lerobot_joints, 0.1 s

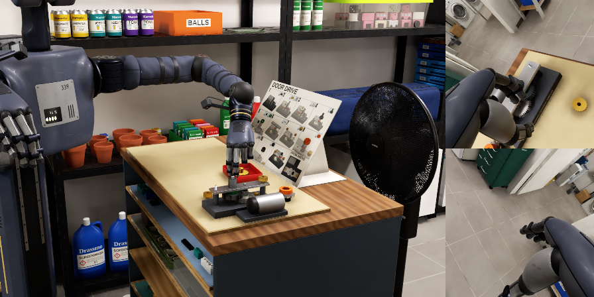R joints 3 113 15 121 97 -62 39, 454 -353 306, 0 0 -100, 100 0 0, 96, tips 15 -12 123, 21 106 124, 4 106 125, -13 107 122, -28 104 102. L joints 88 71 -94 104 107 -52 -34, 507 280 107, 1 1 -100, -50 87 1, 38, tips 15 -20 124, 24 -73 125, 6 -73 126, -10 -40 66, -21 -39 60. Torso joints 662. Base. Camera 1283 -882 590, -55 78 -29, 82 58 0
{"right_j1.pos": 2.7, "right_j2.pos": 113.5, "right_j3.pos": 15.0, "right_j4.pos": 120.6, "right_j5.pos": 97.0, "right_j6.pos": -62.1, "right_j7.pos": 38.8, "right_grip.pos": 100, "right_thumb_x.pos": 14.9, "right_thumb_y.pos": -12.0, "right_thumb_z.pos": 123.1, "right_index_x.pos": 21.1, "right_index_y.pos": 105.6, "right_index_z.pos": 124.2, "right_middle_x.pos": 3.9, "right_middle_y.pos": 106.3, "right_middle_z.pos": 125.3, "right_ring_x.pos": -12.5, "right_ring_y.pos": 106.7, "right_ring_z.pos": 121.6, "right_little_x.pos": -28.2, "right_little_y.pos": 104.4, "right_little_z.pos": 102.2, "left_j1.pos": 87.7, "left_j2.pos": 70.5, "left_j3.pos": -94.1, "left_j4.pos": 104.1, "left_j5.pos": 106.6, "left_j6.pos": -51.9, "left_j7.pos": -34.0, "left_grip.pos": 40, "left_thumb_x.pos": 15.1, "left_thumb_y.pos": -20.5, "left_thumb_z.pos": 124.3, "left_index_x.pos": 23.7, "left_index_y.pos": -73.5, "left_index_z.pos": 125.4, "left_middle_x.pos": 6.4, "left_middle_y.pos": -73.4, "left_middle_z.pos": 125.7, "left_ring_x.pos": -10.2, "left_ring_y.pos": -40.1, "left_ring_z.pos": 65.8, "left_little_x.pos": -21.3, "left_little_y.pos": -38.8, "left_little_z.pos": 59.6, "t1.pos": 661.6, "forward.pos": 0.0, "left.pos": 0.0, "turn_left.pos": 0.0}

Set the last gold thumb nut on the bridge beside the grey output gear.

{"right_j1.pos": 2.7, "right_j2.pos": 113.5, "right_j3.pos": 14.9, "right_j4.pos": 120.6, "right_j5.pos": 96.9, "right_j6.pos": -62.1, "right_j7.pos": 38.9, "right_grip.pos": 100, "right_thumb_x.pos": 14.9, "right_thumb_y.pos": -12.0, "right_thumb_z.pos": 123.1, "right_index_x.pos": 21.1, "right_index_y.pos": 105.6, "right_index_z.pos": 124.3, "right_middle_x.pos": 3.9, "right_middle_y.pos": 106.3, "right_middle_z.pos": 125.3, "right_ring_x.pos": -12.6, "right_ring_y.pos": 106.7, "right_ring_z.pos": 121.6, "right_little_x.pos": -28.2, "right_little_y.pos": 104.3, "right_little_z.pos": 102.2, "left_j1.pos": 88.2, "left_j2.pos": 74.7, "left_j3.pos": -96.9, "left_j4.pos": 115.1, "left_j5.pos": 86.7, "left_j6.pos": -45.4, "left_j7.pos": -2.5, "left_grip.pos": 40, "left_thumb_x.pos": 15.2, "left_thumb_y.pos": -20.6, "left_thumb_z.pos": 124.3, "left_index_x.pos": 23.5, "left_index_y.pos": -72.7, "left_index_z.pos": 125.3, "left_middle_x.pos": 6.4, "left_middle_y.pos": -73.3, "left_middle_z.pos": 125.7, "left_ring_x.pos": -10.3, "left_ring_y.pos": -40.1, "left_ring_z.pos": 65.6, "left_little_x.pos": -20.9, "left_little_y.pos": -38.8, "left_little_z.pos": 59.6, "t1.pos": 661.6, "forward.pos": 0.0, "left.pos": -0.1, "turn_left.pos": 0.0}
